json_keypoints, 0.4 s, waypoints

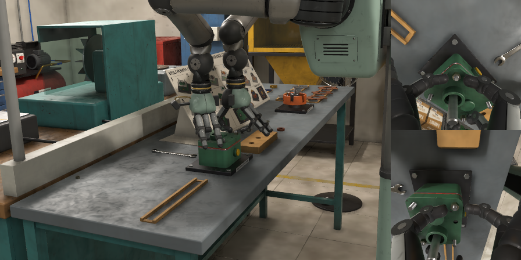R 394 -99 92, 0 0 -100, -100 -9 0, 25, tips 0 -22 129, 23 102 129, 0 21 130, -23 102 129. L 466 0 92, 1 0 -100, 67 -74 1, 22, tips 0 21 129, 23 -99 132, 0 -19 130, -23 -98 133. Base. Camera -183 1358 511, 43 -87 -25, -90 -44 -4
{"right": {"points": [394.2, -98.9, 212.4, 416.9, -97.1, 92.5, 372.0, -101.2, 92.4], "thumb": [0.0, -22.1, 128.9], "index": [23.0, 102.1, 129.4], "middle": [0.0, 20.7, 130.4], "ring": [-23.0, 102.4, 129.5]}, "left": {"points": [464.7, 0.2, 212.2, 479.7, -15.5, 92.3, 451.5, 15.8, 92.1], "thumb": [0.0, 20.8, 129.2], "index": [23.0, -99.3, 132.0], "middle": [0.0, -19.0, 130.4], "ring": [-23.0, -98.0, 132.7]}, "base": [0.0, 0.0, 0.000]}

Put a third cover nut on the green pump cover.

{"right": {"points": [394.2, -99.7, 219.2, 416.5, -97.9, 99.3, 372.5, -101.9, 99.2], "thumb": [0.0, -22.1, 128.8], "index": [23.0, 101.9, 129.4], "middle": [0.0, 20.6, 130.4], "ring": [-23.0, 102.6, 129.4]}, "left": {"points": [464.2, 0.2, 216.8, 479.8, -16.2, 96.9, 450.6, 16.4, 96.6], "thumb": [0.0, 22.2, 129.2], "index": [23.0, -102.2, 129.5], "middle": [0.0, -20.1, 130.4], "ring": [-23.0, -103.2, 128.7]}, "base": [0.1, 0.2, 0.000]}
